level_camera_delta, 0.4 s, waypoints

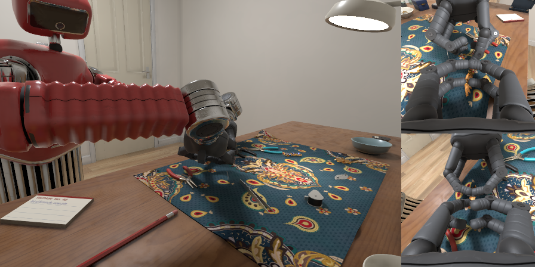R 23 194 534, 8 60 79, 98 10 -18, 0, tips 0 0 147, 18 11 108, -18 11 108, -18 -11 108. L 36 202 551, -28 46 -85, -95 0 31, 0, tips 19 5 131, 18 -5 132, -18 -11 130, -18 8 128. Camera 222, 1 25 97, 100 -2 0

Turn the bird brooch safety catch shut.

R506503509502501499500t500500500i500501501m500500501r500500499 L500501499500500500501t500492495i500514492m500510495r500492496
